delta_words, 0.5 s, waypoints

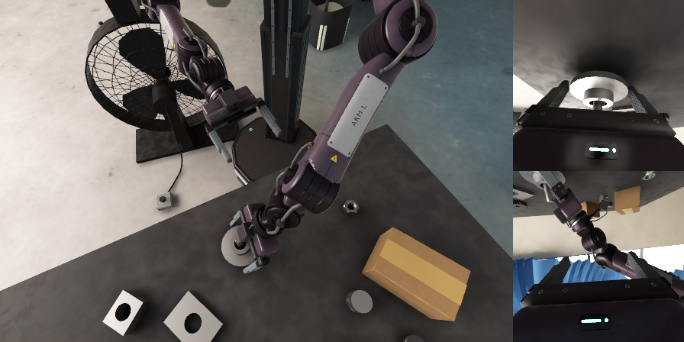R -38 424 297, 50 17 -85, 86 0 51, 110. L -81 624 128, -50 85 -17, 31 0 -95, 110. Camera 1444, -6 88 48, 100 7 0

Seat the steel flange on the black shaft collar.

R right 0 open 1 L up 55 near 1 tipaway 0
